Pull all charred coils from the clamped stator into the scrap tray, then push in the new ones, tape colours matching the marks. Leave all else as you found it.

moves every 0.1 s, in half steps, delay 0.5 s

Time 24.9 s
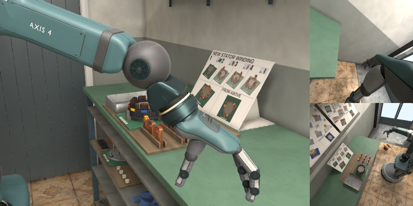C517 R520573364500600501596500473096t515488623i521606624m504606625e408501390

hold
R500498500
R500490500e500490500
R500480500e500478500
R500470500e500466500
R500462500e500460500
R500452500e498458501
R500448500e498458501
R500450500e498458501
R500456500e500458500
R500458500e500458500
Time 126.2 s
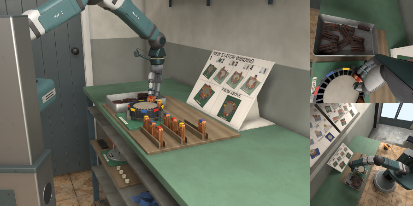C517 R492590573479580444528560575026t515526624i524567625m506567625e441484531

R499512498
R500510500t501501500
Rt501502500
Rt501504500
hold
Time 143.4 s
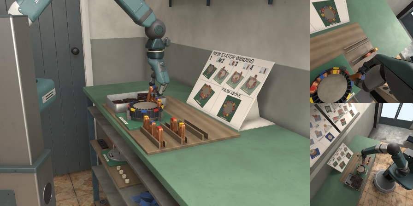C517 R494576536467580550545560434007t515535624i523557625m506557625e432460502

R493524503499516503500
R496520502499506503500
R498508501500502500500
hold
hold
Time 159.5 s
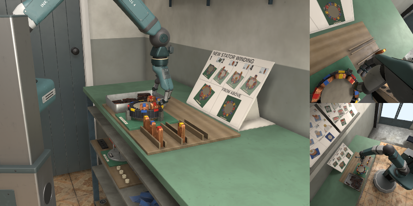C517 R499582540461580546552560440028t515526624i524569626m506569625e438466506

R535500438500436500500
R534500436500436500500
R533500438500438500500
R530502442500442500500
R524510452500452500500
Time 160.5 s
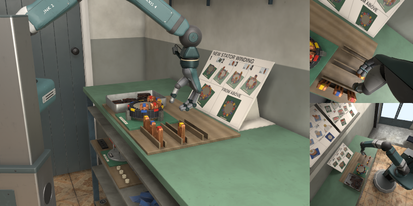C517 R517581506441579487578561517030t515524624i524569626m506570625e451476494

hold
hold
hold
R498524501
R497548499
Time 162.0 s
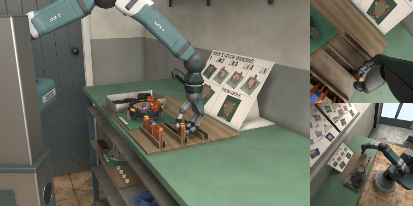C517 R519601500444580476573561532020t515529624i524563626m506564625e459488493

R497500499500500500500i500495499m499496499
R497500499m499495498
R497498499t500505499i499494498
R503492501
R506484504
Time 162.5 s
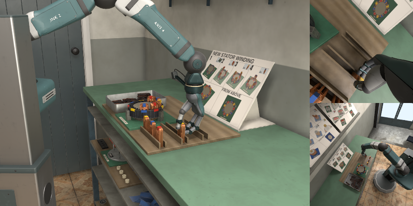C517 R520601500445580476573560532015t516532623i523561625m507563625e459488493

R511484506
R516488506t500505499m500496499
R516488506t500505499
R513484505t500503499m500499500
R508466503t500502500i500497500
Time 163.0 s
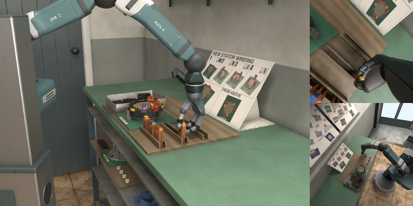C517 R520600501445580476573560532013t516533623i524560625m506562625e459487493

R503446503
R501426502
R497420503500498500500t500504499i499497499m500498500
R491430515500492500500t501505499i499496499
R485450529500486500500t501506499m500497500
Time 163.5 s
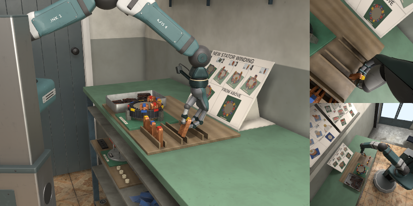C517 R524596502445580476573560532009t515535623i523558624m506559624e459488494

R473474547500476500500t501507498i500495499m500497499
R463492563501466502500
R457498579499458503500t501508497i499494498m500495498
R451500589500454500500t501508498
R448500592500452500500i499494498
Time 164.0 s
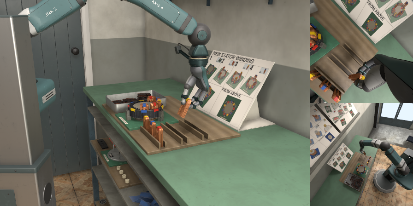C517 R523577504446580474572560535009t515535624i523557625m506559625e454480494

R447500590500452500500
R447500590500452500500
R447500590500452500500
R447500590500452500500
R446500589500452500500
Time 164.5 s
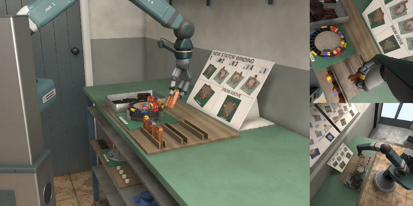C517 R512576523459580456555560558007t515535624i524557625m506558625e447473503

R448500588498452501500
R448500588498452501500
R446500589500452500500
R446500584500452500500
R456500571500460500500
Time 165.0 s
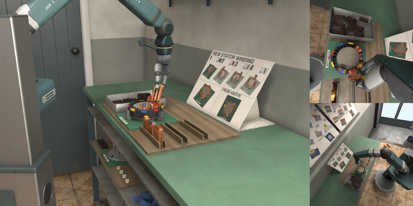C517 R498576547483580443523560577007t515535624i524556625m506558625e439470515

R468504554500470500500
R478516534500480500500
R489524518500490500500
R497518508500496500500
hold
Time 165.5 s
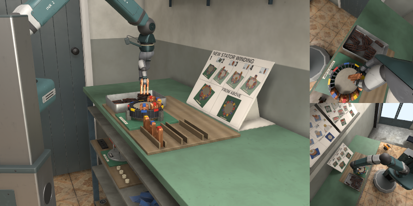C517 R484576570510580441487560579007t515535624i524556625m506558625e431471526

hold
hold
hold
R501512502500502500500
R504526505500504500500
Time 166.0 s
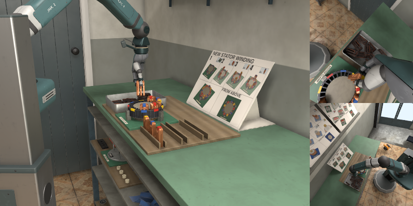C517 R480580577517580442477560576007t515535624i524556625m506558625e429473532

R505528506500504500500
R504526505500504500500t502509497m500497499
R503522501
R501518497
R501516497
R501514497
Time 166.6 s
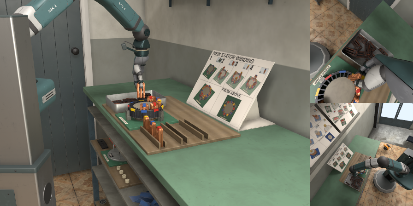C517 R481583578516580442478560577007t515535624i524556625m506558625e430475533

R501510497
hold
R501506493
R499506489
R500506487
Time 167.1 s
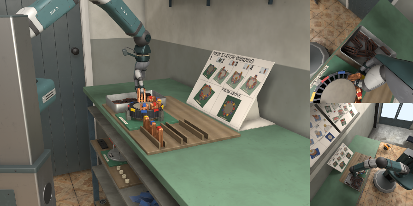C517 R481588578516580442479560577007t515535624i524556625m507558625e432478534

R502506486t501507498i499497499
R503504488t500503500i500499500m500499500
R500504487t500499500i500501500m500501500
R500504487t500497500i500503500m500502500
R500502487t500496499i500504499m500503499
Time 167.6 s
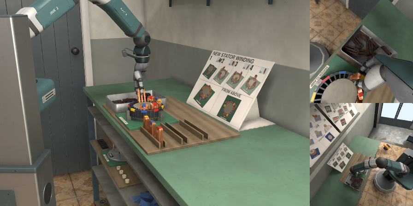C517 R481589576516580442479560577007t515535624i524555625m507557624e432478534

R501502493t500493500i500509500m500506500
R500502500t500494500i500510500m499507500
R499502503t500497500i499507500m499504500
Rt500501500i500501500m500501500
hold
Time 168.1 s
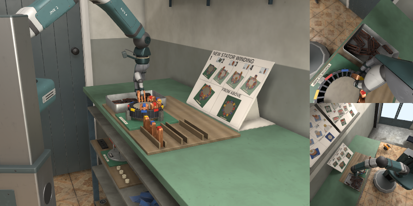C517 R481590574516580442479560577014t515531624i524559625m507561625e433477533

hold
R497498512i500499500
R493498523
R495504518
R499512507
R500514500
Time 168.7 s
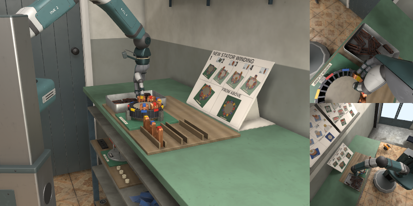C517 R481590574516580442479560577026t515527624i524567625m507567625e433478533

R500514500
hold
hold
Rt500503500
Rt500504500
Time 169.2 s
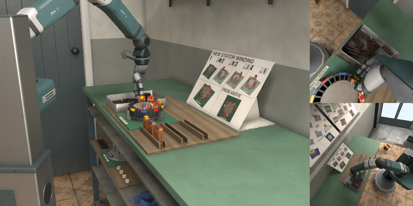C517 R480592577516580442479560577025t515527624i524567625m507567625e433479535

R499502498
R500482496t500505500
R500460496500502500500t500502499i500502500m500502500
R501446488500508500500t500499500
R504446476500518500500t500497500i500502500
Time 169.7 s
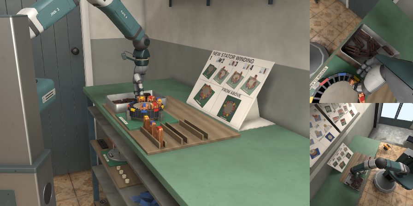C517 R480592577516580442479560577028t515524625i524567625m507567625e433480535

R508466461500528500500
R511486447500538500500t500498500
R511498433500548500500
R513498423500554500500
R515500418500556500500
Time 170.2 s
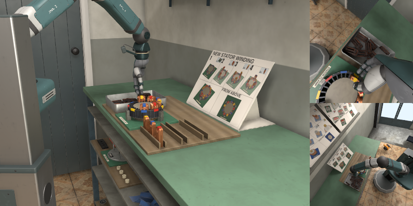C517 R480584575513580441482560578027t515527624i524568625m507569625e431476533

R515500418500558500500
R513500419500558500500
R514498416500558500500
R513498415500558500500
R512500417500556500500
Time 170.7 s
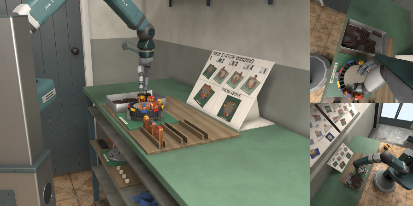C517 R483581558489580441516560578030t515524624i524569625m507569625e432469523

R512500420500554500500
R511502424500550500500
R508510437500542500500
R507520453500532500500
R503532472500518500500
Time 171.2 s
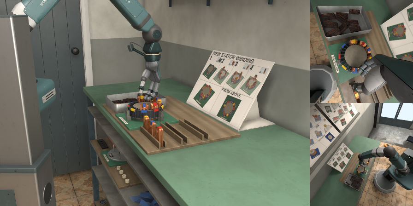C517 R486581536459580456555560559030t515524624i524569625m507569625e434464511

R503536488500508500500
R501524497
R500510500
hold
hold
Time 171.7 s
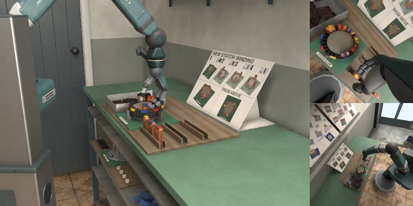C517 R488584520446580475573560533030t515524624i524569625m507569625e436463501

hold
R500524500
R498546501
R498552501
R500546500t500505500i500496500m500495500
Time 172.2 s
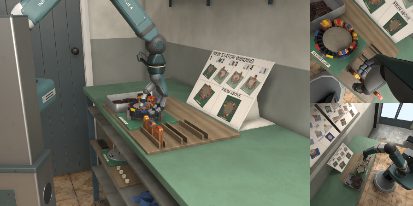C517 R488588519445580476574560532030t515524624i524569625m507569625e439465501

R500532500500500500500
R500520500t500505500i500496500m500495500
Rt500504500i500495500m500495500
Rt500504500m500495500
R500500500t500499500i500495500m499500500
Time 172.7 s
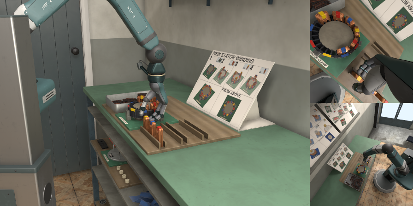C517 R488597520445580476573560532030t515524624i524569625m507569625e443469503

Rt500503499i499499500m499498499
Rt501507498i499498499m500496498
Rt501511497i499497499m500495498
Rm500494498
Ri499497499
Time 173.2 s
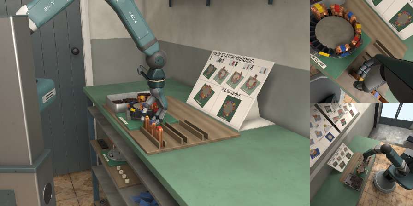C517 R488601520445580476573560532018t515530625i524563626m507563626e445472503

Rt500505498i499496498m499493497
R500492500t500505499
R505482502
R511484506
R517490508t500505499
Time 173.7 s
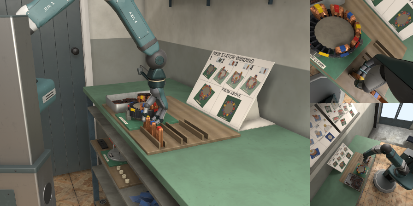C517 R489601520445580476574560532013t516534623i524562625m507563626e445472504

R517490508m500496499
R513484505i500497500
R508464503t499504499
R503444501t499505499m500497499
R500428500i500496499m500496499
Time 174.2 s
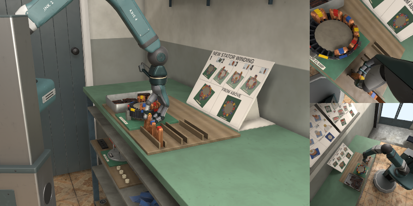C517 R490598521445580476573560532010t516535623i523560624m506560624e445471503

R498420501500502500500
R497432503500514500500t500506498m500495498
R494452505499526503500t500507498
R491476509499542503500
R488492512500558500500
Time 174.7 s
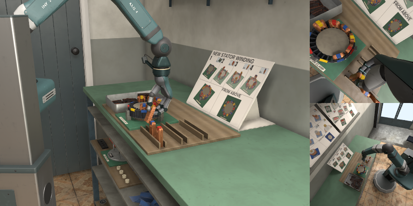C517 R493589522445580476573560532008t515536623i523559625m506559624e442469503

R484498514500570500500
R480498514500576500500
R479500516500580500500
R477500517500582500500
R475500518500582500500
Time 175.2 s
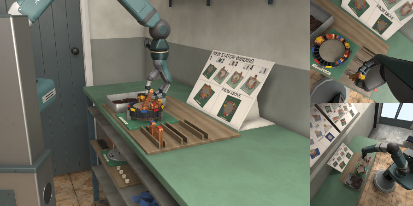C517 R491576524441580491579560512008t515536624i524559625m506558625e434461500

R475500518500582500500
R473500519500582500500
R473500519500582500500
R474498521500580500500
R474498521499580503500
